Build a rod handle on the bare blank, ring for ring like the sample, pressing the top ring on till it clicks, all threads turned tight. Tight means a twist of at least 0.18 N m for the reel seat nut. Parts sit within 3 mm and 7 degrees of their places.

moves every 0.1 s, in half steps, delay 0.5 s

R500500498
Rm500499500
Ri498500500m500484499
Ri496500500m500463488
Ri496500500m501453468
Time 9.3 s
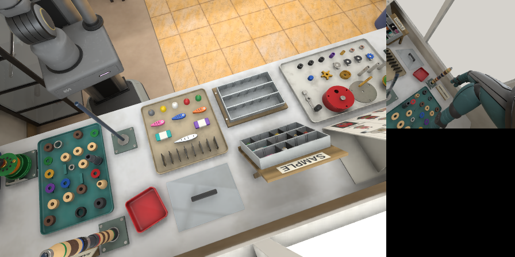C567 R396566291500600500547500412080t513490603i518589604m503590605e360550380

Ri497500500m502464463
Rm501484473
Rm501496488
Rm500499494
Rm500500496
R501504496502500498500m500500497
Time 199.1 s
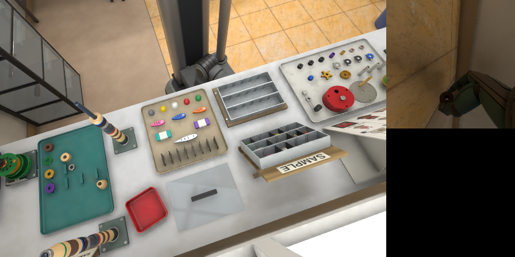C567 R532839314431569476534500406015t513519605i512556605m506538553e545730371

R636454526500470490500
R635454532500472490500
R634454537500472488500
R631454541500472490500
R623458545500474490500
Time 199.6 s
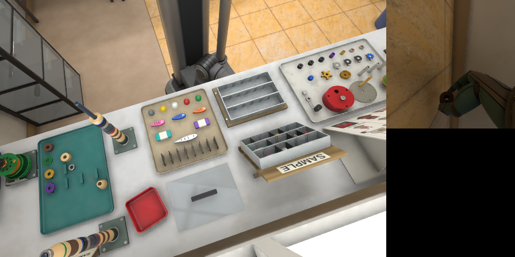C567 R552832316439572466547498412015t513519605i512556605m506538553e550724374

R602464541498478492500
R578474535499482494500
R565476532499486494500
R564476534501486494500
R577470548500482492500
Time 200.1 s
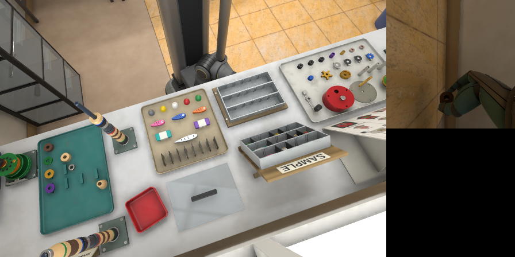C567 R578824322452576456562494422015t513519605i512556605m506538553e556718381

R590466564500478492500
R598460581500474490500
R598458591500472490500
R592456602500472490500
R585456612500472490500
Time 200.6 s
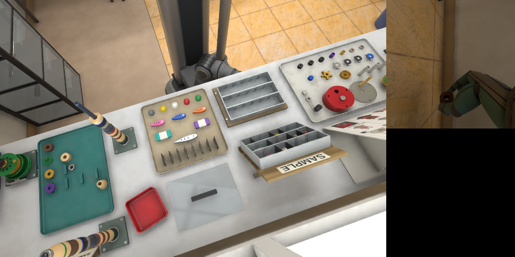C567 R594818329460577450570491430015t513519605i512556605m506538553e559714386

R574456618500474490500
R567456623500474490500
R560456627498474490500
R554456630498472490500
R547458633500472490500
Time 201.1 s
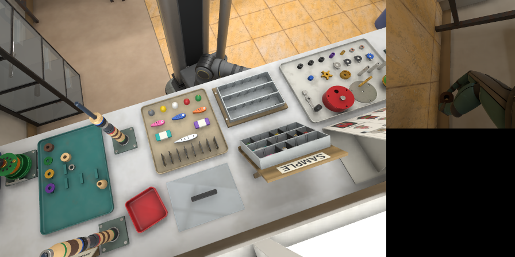C567 R613811345474579445581486443015t513519605i512556605m506538553e562710393

R541456635500472490500
R535458636500474490500
R531456637500474490500
R525458638500474490500
R521458638500474490500
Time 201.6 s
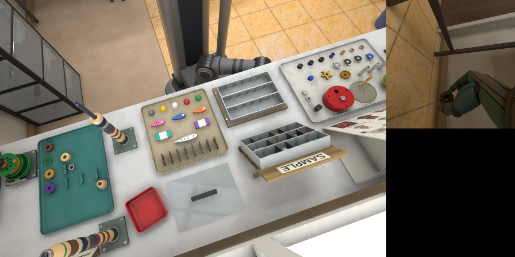C567 R626803369490580441589480458015t513519605i512556605m506538553e564703403

R519458637500474490500
R517460629500474492500
R513466607499478494500t500512497
R510476580499484496500
R505486546
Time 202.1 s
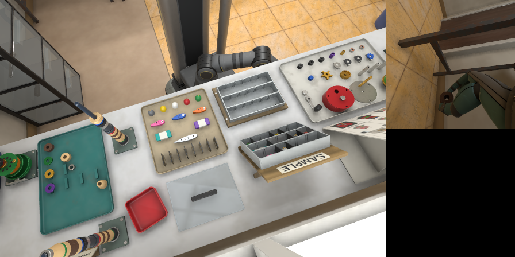C567 R633794395506580440593474475015t513519605i512556605m506538553e564697413

R503492524
hold
hold
hold
hold
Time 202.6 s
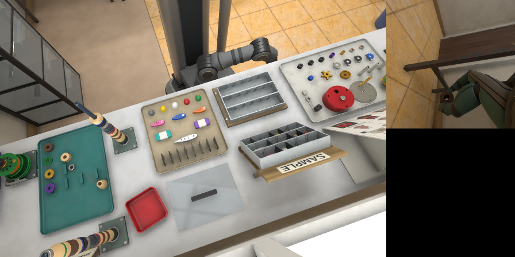C567 R636788417519579442595469489015t513519604i512556605m506538553e562693422

R500498498
R500492498e500494502
R500486498e500486502
R500476500e500478502
R500468500e500470502
R500460500e500462500
R500450500e500452500
R500442498e500444500
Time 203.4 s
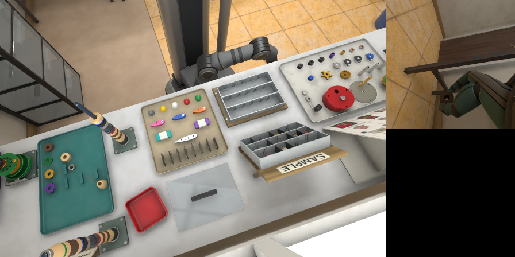C567 R636787419519579442595469490015t513520604i512556605m506538553e562693423

R500434498e498436500
R500430498e498434498
R500432500e498436498
R500436500e500440498
R498438500e500440500
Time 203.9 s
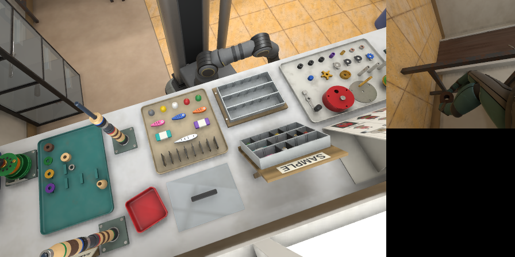C567 R636781419519579442595469490015t513520604i512556605m506538553e562687423

R498438500e500440500
R498438500e500440500
R500438498e500440500
R500442498e500442500
R500440498e500442500
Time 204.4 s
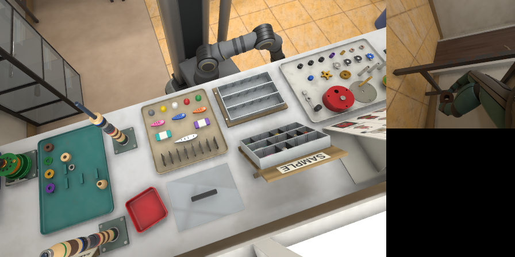C567 R636768419519579442595469490015t513520604i512556605m506538553e562675423

R500442500e500444500
R500442500e500444500
R500444500e500446502
R500444498e500446502
R500444498e500446500
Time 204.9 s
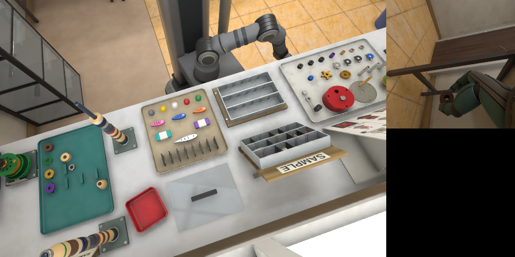C567 R636757419519579442595469489015t513520604i512556605m506538553e562663423

R500444498e500446500
R500446500e502448500
R500442500e500444500
R500442500e500444500
R498442498e500444500
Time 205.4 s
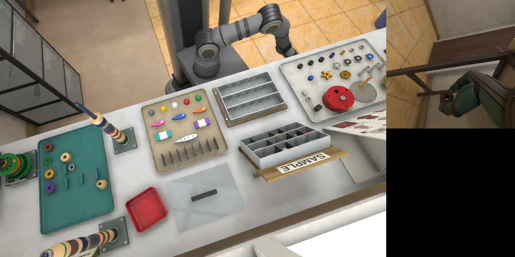C567 R636746419519579442595469489015t513520604i512556605m506538553e562652423

R498444498e500444500
R498444498e500444500
R500444498e500446500
R500444500e500446500
R500444500e500446500
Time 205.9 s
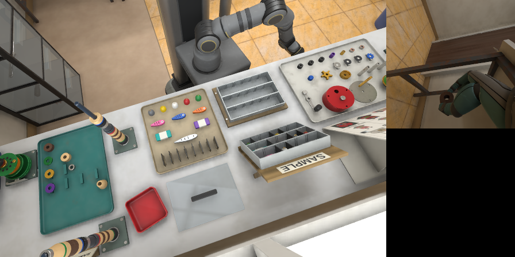C567 R636735419519579442595469490015t513520604i512556605m506538553e562641423

R500444500e502446500
R500440498e500442500
R500442498e500444500
R500444498e500446502
R500444498e500444500
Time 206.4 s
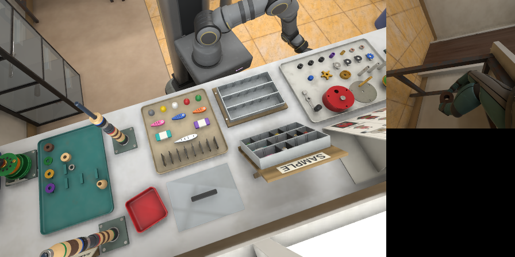C567 R636725419519579442595469490015t513520604i512556605m506538553e562631423

R500442500e500444500
R498444500e500444500
R498444500e500446500
R498444498e500446500
R500444498e500446500
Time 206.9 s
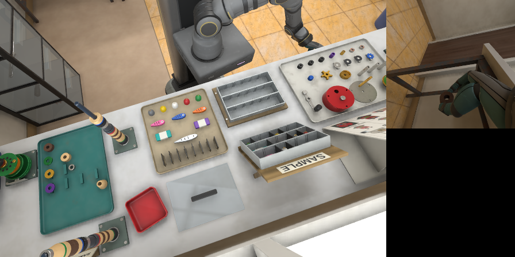C567 R636714419519579442595469490015t513520604i512556605m506538553e562620423

R500442498e500444500
R500442498e500444500
R500444498e500446500
R500448498e502450502
R500456498e504454501
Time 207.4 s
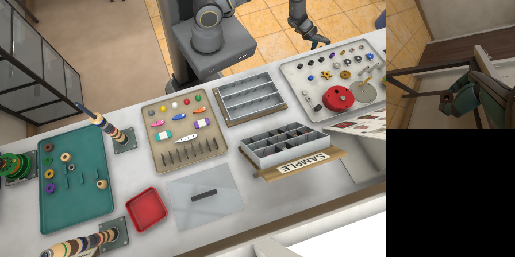C567 R636703419519579442595469490015t513520604i512556605m506538553e562609423

R500464498e504464501
R498474498e502472502
hold
R500490500
hold
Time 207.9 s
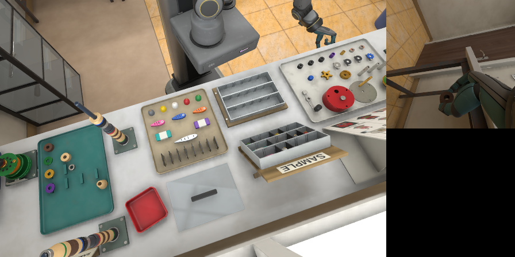C567 R636692419519579442595469489015t513520604i512556605m506538553e562599423

hold
hold
hold
B499498500
B498493500
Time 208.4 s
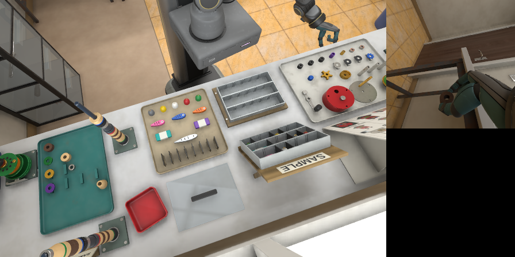C567 R636688419519579442595469490015t513520604i512556605m506538553e562593424

B496485500
B494477500
B491469500
B489462500
B487455500
B486449500
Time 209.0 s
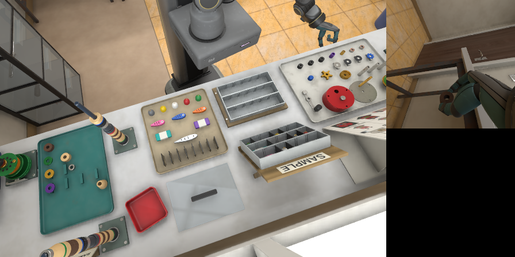C567 R636688419519579442595469490015t513520604i512556605m506538553e561593423

B484443500
B483438500
B482434499
B481431499
B480429500
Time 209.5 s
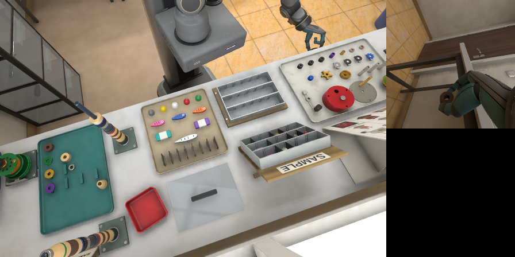C567 R619688415519579442595469489015t513520604i512556605m506538553e545593420

B479427500
B479426500
B479426500
B480427500
B480429500
